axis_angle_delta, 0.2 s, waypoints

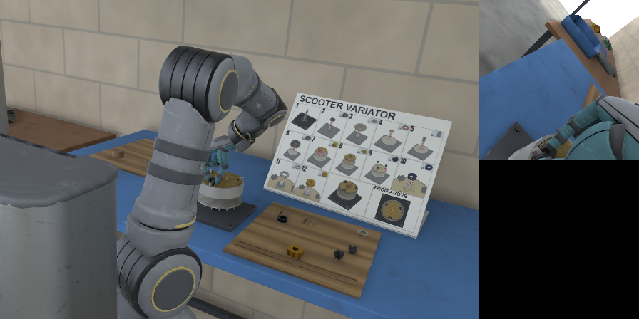R 429 121 108, 6 5 -100, 2 100 5, 5, tips 15 27 105, 15 50 106, 5 38 53. Base. Camera -340 -296 456, 86 40 -32, 45 -89 9

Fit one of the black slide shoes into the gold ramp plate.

position: 0.0 0.0 -0.4; rotation: -0.48 0.30 -0.82 0.2; gripper: 0.0; thumb: 0.2 1.5 -0.5; index: 0.1 -1.4 -0.5; middle: 0.0 0.0 0.0
base: 0.0 0.0 0.0
